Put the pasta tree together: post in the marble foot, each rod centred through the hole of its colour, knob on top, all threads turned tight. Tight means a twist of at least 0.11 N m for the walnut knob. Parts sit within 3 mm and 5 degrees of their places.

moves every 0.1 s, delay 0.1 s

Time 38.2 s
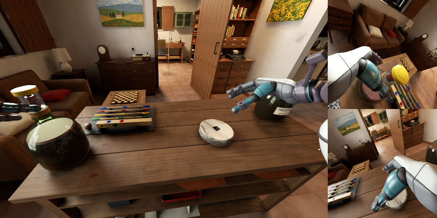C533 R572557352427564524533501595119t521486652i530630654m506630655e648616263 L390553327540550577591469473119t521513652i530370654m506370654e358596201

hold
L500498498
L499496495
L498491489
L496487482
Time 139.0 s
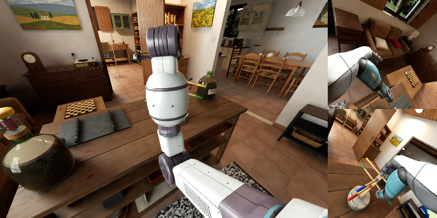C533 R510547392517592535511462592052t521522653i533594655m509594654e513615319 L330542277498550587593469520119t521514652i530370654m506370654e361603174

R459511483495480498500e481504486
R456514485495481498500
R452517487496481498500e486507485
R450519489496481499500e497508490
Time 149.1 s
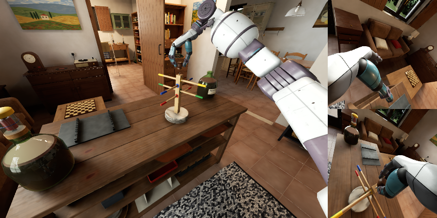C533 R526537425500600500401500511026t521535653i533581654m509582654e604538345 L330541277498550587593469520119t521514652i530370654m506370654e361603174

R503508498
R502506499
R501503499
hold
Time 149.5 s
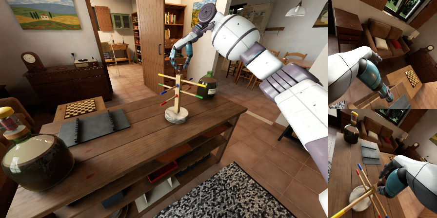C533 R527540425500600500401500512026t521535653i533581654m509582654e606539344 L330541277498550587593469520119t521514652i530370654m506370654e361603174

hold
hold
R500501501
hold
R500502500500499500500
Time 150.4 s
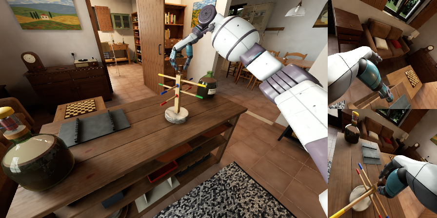C533 R528542425500600500401500511026t521535653i533581654m509582654e607540344 L330541277498550587593469520119t521514652i530370654m506370654e361603174

R500505500
R500504500
hold
hold
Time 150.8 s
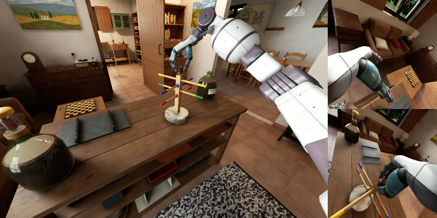C533 R528544425500600500401500511026t521535653i533581654m509582654e607541344 L330541277498550587593469520119t521514652i530370654m506370654e361603174

hold
R500501499
R500503500500501500500
R500503500500507500500
R500502499499516500500e516499492
R500500499500530500500t503524492i498489497m500487495
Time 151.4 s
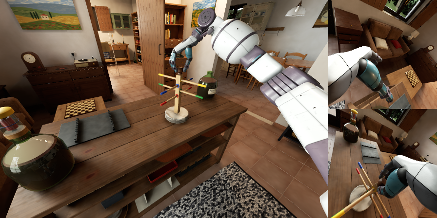C533 R527544425500600500401500515026t521535653i533581654m509582654e609542343 L330541277498550587593469520119t521514652i530370654m506370654e361603173

R500500499500541500500t503528490i498487496m499486494
R500500498500546500500t504531489i498486496m499484494
R499500499500547500500t503533488i498485495m499484494
R498500499500547499500
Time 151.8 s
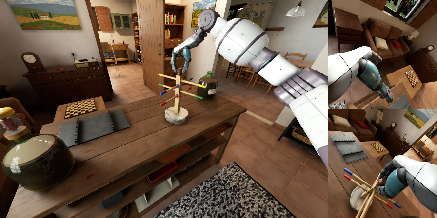C533 R527545425500600499423500564025t521535653i533580654m508582653e618542338 L330542277498550587593469520119t521514652i530370654m506370654e361604174

R498500500500548499500
R498500500500549499500
R499500501500552499500
R499500501500554499500e466490517
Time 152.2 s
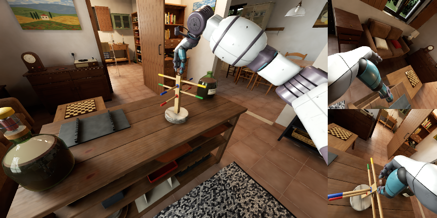C533 R527545425499600499482500598025t521535653i534580654m508582653e617540339 L330542277498550587593469520119t521514652i530370654m506370654e361603174

R498500501500545499500
R498500501500533498500
R499500500499526498500e475490510
R499500500499524499500e481479506
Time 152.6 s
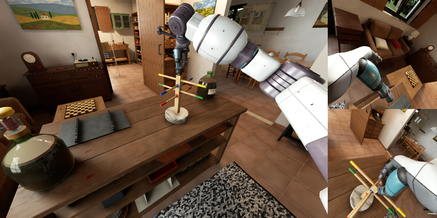C533 R527545425499600501545500589025t521535653i534580654m508582653e605537345 L330542277498550586593469521119t521514652i530370654m506370654e361603174

R499501500499524499500e485463502 Le501500499
R499501500499525499500e486451498
R500501500499526500500e483446496
R501501501499526500500e480450495
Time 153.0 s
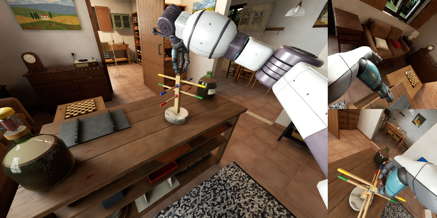C533 R526545425500600500573500568025t521535653i534580654m508582653e598523346 L330542277498550586593469520119t521514652i530370654m506370654e361604174

R501502502499525500500t502528490i498488496m500487495e477457495
R501501501499517500500t501512497i499495499m500494498e482470496
R501501501500508500500t500499500i500501500m500500501
Rm500501500
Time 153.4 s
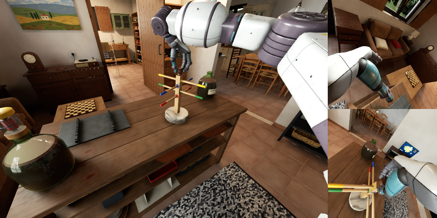C533 R526544426500600500592500540026t521535653i534580654m508582654e590505344 L330542277498550587593469520119t521514652i530370654m506370654e361603174

Ri500501500
R500501500499499500500t500500499i500501500m500501500
Rt500499500i500502500m500502500
Rt500493500i500506500m500507500
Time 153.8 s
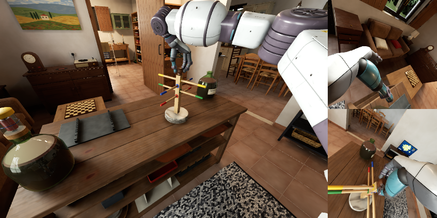C533 R527545426500600500592500538030t521532653i534582654m508583654e589505344 L330542277498550587593469520119t521514652i530370654m506370654e361603173

Rt500492500i500509500m500509500
Rt500494500i500507500m501506500
R500500500t500498500i500503500m501501500
R500500500500499500500
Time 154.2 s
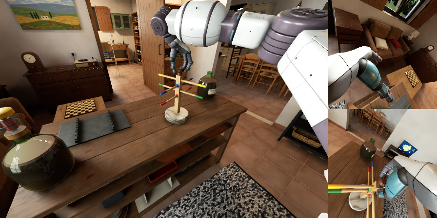C533 R526545426500600500592500539045t521525653i534590654m508592654e589505344 L330542277498550587593469520119t521514652i530370654m506370654e361603173

R499500501500483500500i500499501
R499500501500463501500e536502489
R501499499500452501500
R502498498501449501500
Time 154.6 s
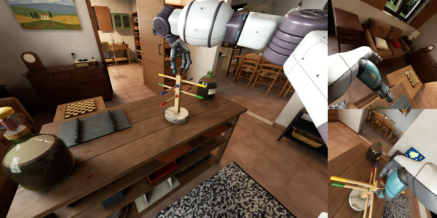C533 R526545426500600499580500561045t521525653i534590655m509591654e596505342 L330542277498550587593469520119t521514652i530370654m506370654e361603173

R501499498501448502500e551515481
R500500498500448502500
R501499499501450502500
R502500499501452502500e531520487
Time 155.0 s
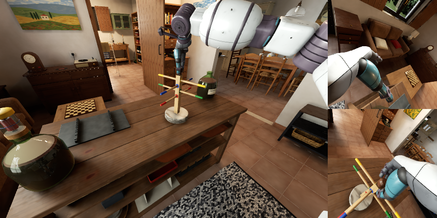C533 R526545425501600499517501599045t521525653i534590655m509591654e615511335 L330542277498550587593469520119t521514652i530370654m506370654e361604174

R502500499500454502500
R502499500500455502500
R501499501500457502500e506513499
R501500501500458502500
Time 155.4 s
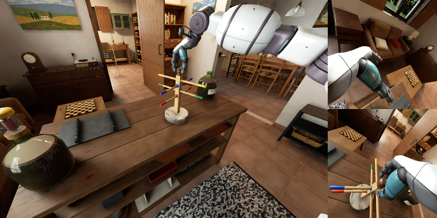C533 R527545425501600499451501587045t521525653i534590655m509591654e624519332 L330542277498550587593469520119t521514652i530370654m506370654e361604174

R501499501500459502500
R501500501500458501500e483505512
R501500501499456501500
R500500501499464501500t500502501i500495500m500498501
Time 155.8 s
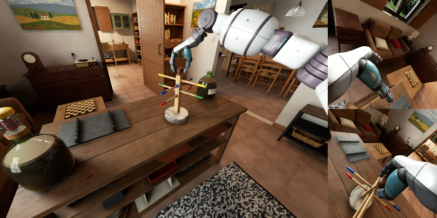C533 R527545425500600500410500543045t521525653i534590655m509591654e621522334 L330542277498550587593469520119t521514652i530370654m506370654e361603173

R499501501499481500500t500506501i500492500m500494501
R500500500500494500500t500509500m500491500
Rt500511500i500493500m500489500
Rt500505500i500495500m500494500
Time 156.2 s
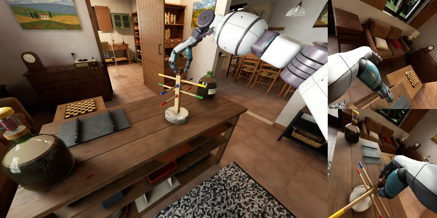C533 R527545425500600500401500511033t521530654i534583655m509585655e614523338 L330542277498550586593469520119t521514652i530370654m506370654e361603173

Rt500504499i499497499m500498499
R499501501500501499500t502518495i498492497m499492496
Rt503530489i498487495m499487493
R500500499500509500500t503525492i499489496m499489495
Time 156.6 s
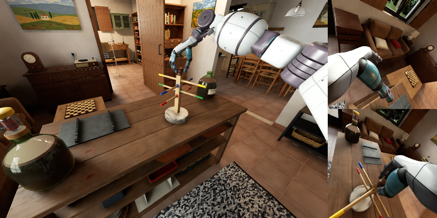C533 R527545425500600500401500511028t521533654i533580655m509582655e614523339 L330542277498550587593469520119t521514652i530370654m506370654e361603173

R500499499500525500500t502523493i499489497e521496487
R500499499500538500500t502524493i498488497m499488496
R499499498500543500500t503528491i498486496m499486495
R499499499501543500500t504533488i497484495m499484494e518491486
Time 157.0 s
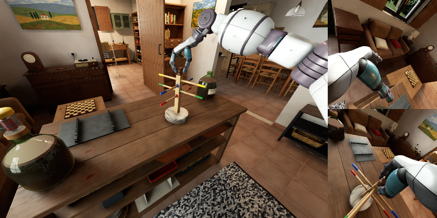C533 R527545425501600499409501541026t521534653i534580654m509582654e620522335 L330542277498550587593469520119t521514652i530370654m506370654e361604173

R498499500501543500500
R498499500501543500500
R498499500500544500500e493505506
R499500500500546500500
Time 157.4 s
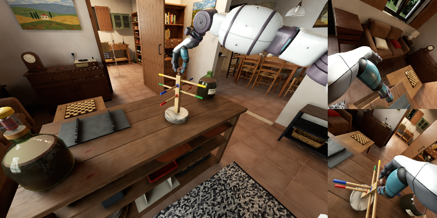C533 R527545425500600499451500587025t521535653i534579654m508582654e625518331 L330541277498550587593469520119t521514652i530370654m506370654e361603173

R499500502500548499500t503531489
R499500502500550498500
R498500501500551498500t503530489i498485495m500485494e460481517
R499501501500552498500e454475516
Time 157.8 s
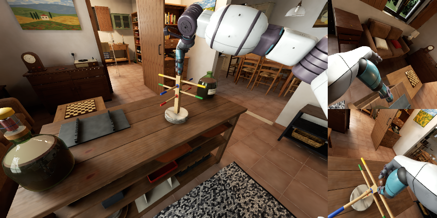C533 R526545426498600500518501598025t521535653i534579654m508582654e616518336 L330542277498550586593469520119t521514652i530370654m506370654e361604173

R500501502500552498500t502529490i498486495
R500501502499552498500e446483516
R500501502499546498500t501519494i498491497m500490496e451479510
R500501501499527498500t500505499i500498500m500498499
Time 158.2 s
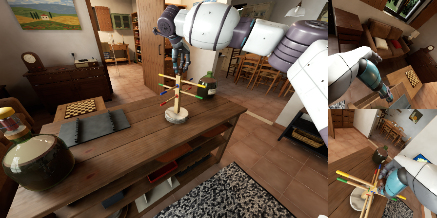C533 R526545426498600501580501559025t521535653i534579654m508582654e597510343 L330542277498550586593469521119t521514652i530370654m506370654e361603174

Rt501500500i500501500m500501500
R502500500500502499500t500499500
Ri500501500
R500501500i500501500m500501500
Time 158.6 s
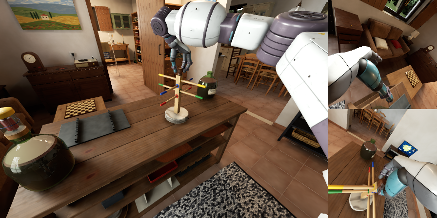C533 R526545426500600501592500538029t521533653i534581654m508584654e589506344 L330542277498550587593469520119t521514652i530370654m506370654e361603174

Rt500497500i500504500m500504500
Rt500494500i499508500m500507500
Rm501506500
R500500500500495500500t500497500i500504500m501502500e504497498
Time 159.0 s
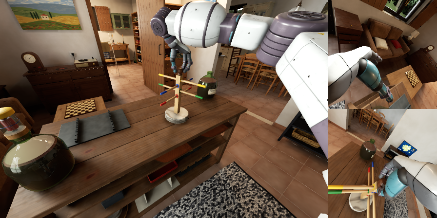C533 R526545426500600501592500538036t521530653i534585654m508588654e589506344 L330542277498550587593469520119t521514652i530370654m506370654e361603173

R500499500500477500500m501499500e522496492
R500498498499459500500t500501500i500499500m500498500
R501499497500450501500
R502499497500448501500m500499500e552513482
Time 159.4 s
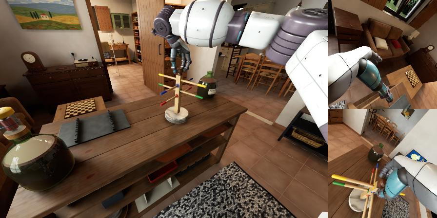C533 R526545426501600500576499565041t521527653i534589654m509589654e597506341 L330542277498550587593469520119t521514652i530370654m506370654e361603173

R502500498500448501500
R500499498500449501500e544518482
R500500499500451502500
R501499499500453502500e528518488
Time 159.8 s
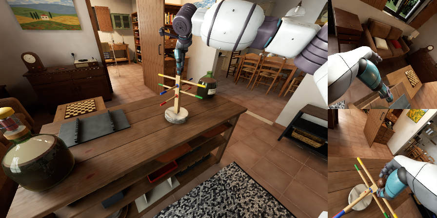C533 R526545425502600500512500599040t521528653i534588654m509588654e616512335 L330542277498550587593469520119t521514652i530370654m506370654e361604174

R502500500500454502500
R502499500500456502500e513514495
R502500501500457501500
R502500501500458501500
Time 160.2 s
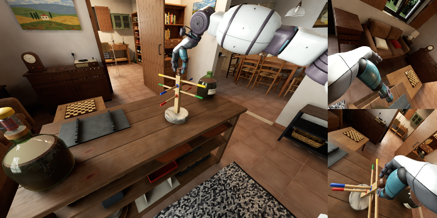C533 R527545425502600500447501585040t521528653i534588654m509588654e624518331 L330542277498550587593469520119t521514652i530370654m506370654e361604173

R501501501499457501500e488507509
R501501501499456501500
R501500501499457500500
R500500501499470501500t500503500i500496500m500496500
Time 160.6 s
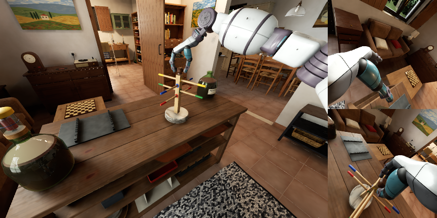C533 R527544425501600501407501537040t521528653i534588654m509588654e620521335 L330541277498550587593469520119t521514652i530370654m506370654e361603174

R500500501498487501500t500507500i500493500m500493500
Rt500510500i500491500m500490500
Rt500504500i500496500m500496500
Rt500499500m500499500
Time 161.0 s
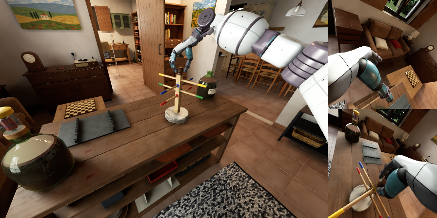C533 R528544425500600500401500511030t521532653i534582655m509583655e614523338 L330541277498550587593469520119t521514652i530370654m506370654e361603173

R499500500500502499500t501510498i499496499m500495498
R499500500500515499500t503524493i498490497m500489495e513495491
R499500500500532500500t504536487i498484495m499483493
R501500499500542500500m499483493
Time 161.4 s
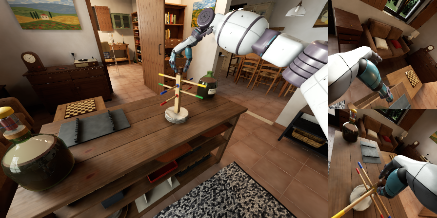C533 R527544425501600500402501519027t521533653i533580654m509583655e616522337 L330541277498550586593469520119t521514652i530370654m506370654e361603173

R500499498501543500500t504534488i498483495m499482493
R499500499501543500500e515490488
R498500500501543500500
R498500500501543500500t504532488i497485495e497498502
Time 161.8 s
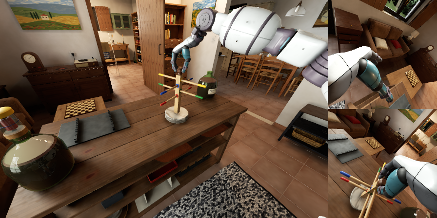C533 R527545425501600499431501572025t521535653i534579654m509582654e624519332 L330541277498550587593469520119t521514652i530370654m506370654e360603173

R498500500500544500500t504531489i498486495m499484494e489506509
R499500501500547499500t503530490
R499501502500549499500t503529490
R498501502500551498500i497487496e464483516
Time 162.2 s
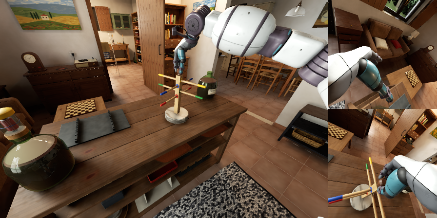C533 R527545425499600499489501599025t521535653i534579654m509582654e620519334 L330542277498550587593469520119t521514652i530370654m506370654e361604173

R498501502500552498500e458479516
R499501502500552498500e453478516
R501501502499552498500
R501502502499551498500t504528491m500485495e446480514
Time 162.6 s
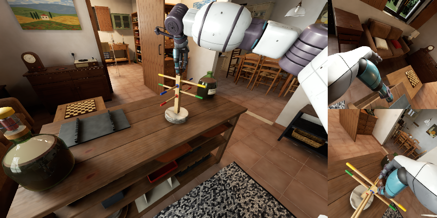C533 R526545426498600500559501580025t521535653i533579654m508582654e605512340 L330542277498550586593469521119t521514652i530370654m506370654e361603174

R500501501499539498500t502514497i499494499m500493498e458479507
R500501500500519498500t500499500i501500500m500499500
Ri500501500m500501500
hold
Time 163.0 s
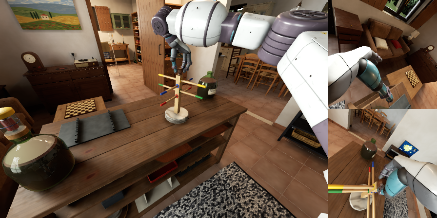C533 R526545426499600500592501539027t521533653i534580655m508583655e590506344 L330542277498550586593469520119t521514652i530370654m506370654e361604173

Rt500500499i499501500m500501500
Rt500499500i500502500m500501500
Rt500495500i500506500m500505500
Rt501494500i500508499m500507499
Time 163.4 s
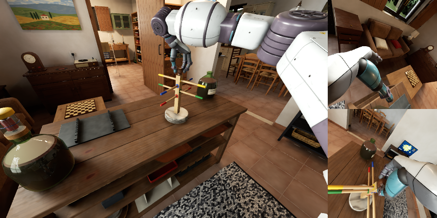C533 R526545426500600500592501539031t520531653i533582655m508584655e589506344 L330542277498550587593469520119t521514652i530370654m506370654e361604173

Rt501496501i500505500m500505500
R500500500500488500500t501499500m500501500
R500500500500467500500m500498500e532501490
R501499498500453501500t500501500
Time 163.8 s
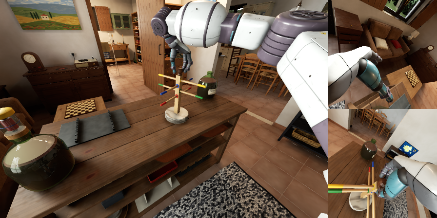C533 R526545426500600500590500544042t521526653i534588654m509590655e591506344 L330542277498550587593469520119t521514652i530370654m506370654e361604173

R502499497500449501500e552509482
R501499498501448502500
R500499498501448502500e548517481
R501500498500449502500
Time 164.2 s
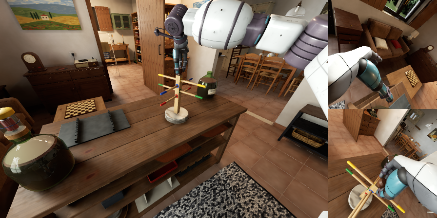C533 R526545426501600499539500592040t521527653i534588655m509588654e610509337 L330542277498550587593469520119t521514652i530370654m506370654e361604174

R501499499500451502500
R501500499501453502500e524519490
R502499500501456502500
R502499500500457502500e509513497
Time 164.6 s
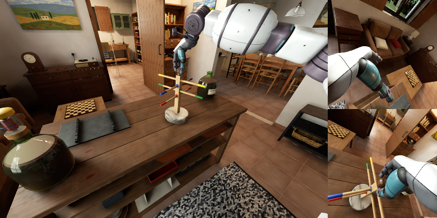C533 R527545425501600500469501595040t521527653i534588655m509588654e623517332 L330542277498550587593469520119t521514652i530370654m506370654e361604173

R502499501500458502500
R501500501500459502500
R501501501499458501500e484508512
R501500501499456501500
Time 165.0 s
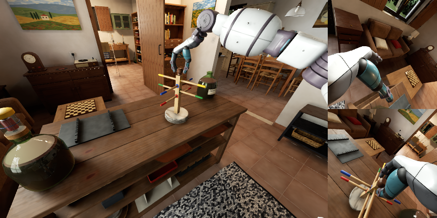C533 R527545425500600501419500559040t521527653i534588655m509588654e624522333 L330542277498550587593469520119t521514652i530370654m506370654e361604174

R500499501500461501500t500502500i500498500m501498500
R499500501500477501500t500506500i500494500m501495500e482500510
Rt500509500i500491500m500491500
R501499499499500499500t500505500i500495500m500495500
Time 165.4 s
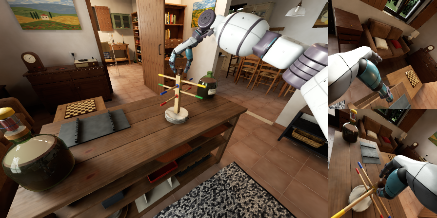C533 R527545425499600501401499512036t521529653i534586655m509586654e615523338 L330542277498550586593469520119t521514652i530370654m506370654e361604173

Rt500499500i500495500m499500500
Rt501509498i499496499m500496499
R499500501500506500500t502524493i499490497m499490496
R499500500500522500500t503532490i498487496m499486495
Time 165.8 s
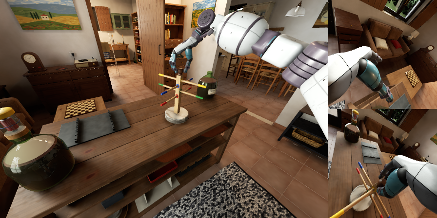C533 R528545425500600500401500512029t521532653i534580655m509583655e614523338 L330542277498550587593469520119t521514652i530370654m506370654e361604173

R500500499500536500500t503525492i498489496m499489495
R500499498501542500500t503527491i498488496m500487495e525493483
R499499498501542500500t503530489i498486495m500485494
R498499499501541500500t504533488i498484495m500484494
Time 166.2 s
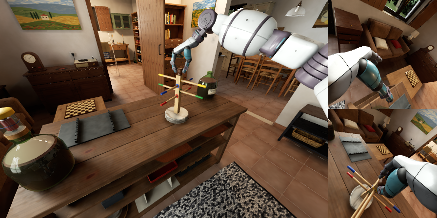C533 R527545425501600500415501553026t521535653i534580654m508582654e622521333 L330542277498550587593469520119t521514652i530370654m506370654e361603174

R498500500500542500500
R498500500500543500500e494499504
R498500500501545499500e486503510
R498500501500547499500t503531489i497485495
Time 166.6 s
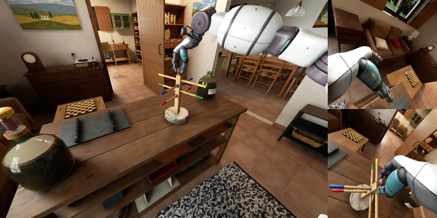C533 R527545425500600499462500592025t522535653i534580654m509582654e624519332 L330542277498550587593469520119t521514652i530370654m506370654e361603174

R498500502500550499500
R498501502500551498500t503530489i497486495m499485494e461481517
R499501502500551498500e456476516
R500501502500552498500
